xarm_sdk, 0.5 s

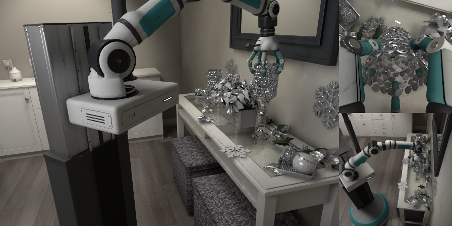R 366 641 339, 3 6 -100, -5 100 6, 91, tips 0 -53 146, 50 -17 146, 31 43 146, -32 44 146, -51 -17 146. Camera 626 -556 558, -52 79 -33, 84 53 -5
arm.set_servo_cartesian([366.3, 640.7, 339.1, 176.6, 1.7, -177.2])
arm.set_gripper_position(490)
arm.move_thumb(0.0, -53.0, 146.2)
arm.move_index(50.0, -16.9, 146.0)
arm.move_middle(31.3, 43.2, 146.2)
arm.move_ring(-32.0, 43.9, 146.2)
arm.move_little(-51.0, -16.8, 146.1)

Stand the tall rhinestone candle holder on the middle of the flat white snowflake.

arm.set_servo_cartesian([337.0, 556.6, 363.5, 176.5, 1.8, -177.3])
arm.set_gripper_position(409)
arm.move_thumb(0.0, -29.9, 140.2)
arm.move_index(19.0, -2.9, 136.0)
arm.move_middle(9.3, 15.2, 135.3)
arm.move_ring(-10.8, 14.0, 135.2)
arm.move_little(-18.0, -3.8, 136.1)
